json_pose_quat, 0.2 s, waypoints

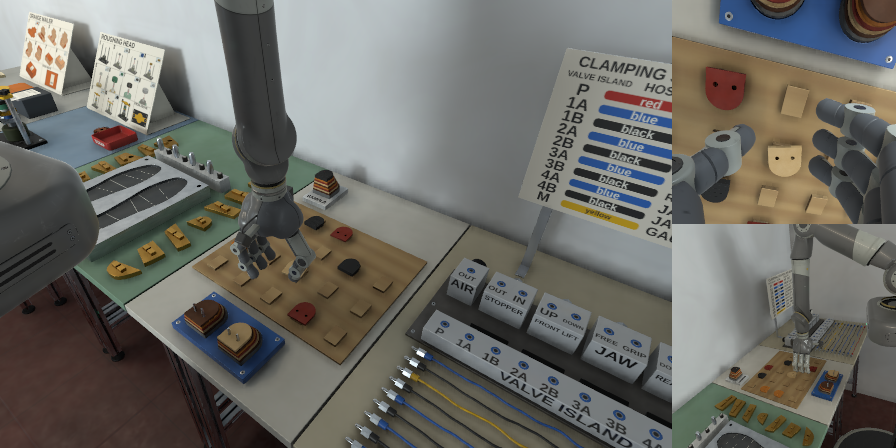R 450 -78 888, 1 1 -100, 0 100 1, 53, tips 0 -39 176, 30 37 178, 0 37 178, -30 37 178. Base. Camera -42 -445 1451, 72 35 -60, 44 -90 1
{"arm": {"position": [0.450, -0.078, 0.888], "rotation": [0.004, 0.002, 1.000, 0.004], "gripper": 0.053, "thumb": [0.000, -0.039, 0.176], "index": [0.030, 0.037, 0.178], "middle": [0.000, 0.037, 0.178], "ring": [-0.030, 0.037, 0.178]}, "base": [0.000, 0.000, 0.000]}

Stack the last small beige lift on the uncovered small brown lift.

{"arm": {"position": [0.493, -0.076, 0.874], "rotation": [0.001, -0.020, 1.000, 0.004], "ring": [-0.030, 0.036, 0.178]}}
